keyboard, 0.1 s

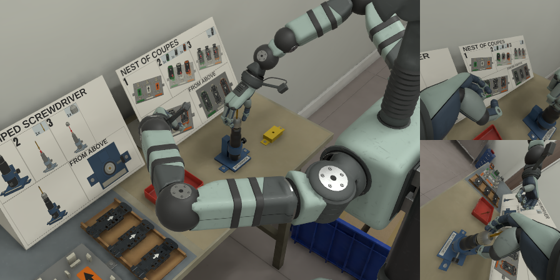R 85 952 1102, 0 100 0, -83 0 -56, 34, tips 13 16 104, 20 63 106, 5 63 105, -8 34 55. L -80 905 1036, 57 71 42, 61 -1 -79, 8, tips 14 -25 90, 15 -54 91, 5 -37 62, -8 -34 55. Base. Camera 1114, 0 68 73, 100 -1 0

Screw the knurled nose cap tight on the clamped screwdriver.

R> q11 x1
